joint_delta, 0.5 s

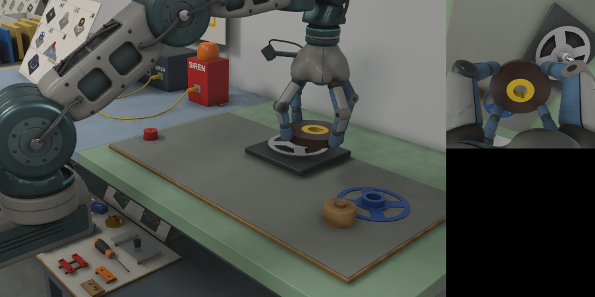R joints 98 -82 47 45 -10 89 10, 521 -291 964, -1 1 -100, 96 -28 -1, 101, tips 0 -60 157, 59 0 157, 0 60 158, -60 0 158. Torso joints 534. Base. Camera -233 -875 1308, 62 69 -38, 75 -67 0

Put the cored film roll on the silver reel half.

R317568460567600469988485t500516498i475500496m500476496r525500496
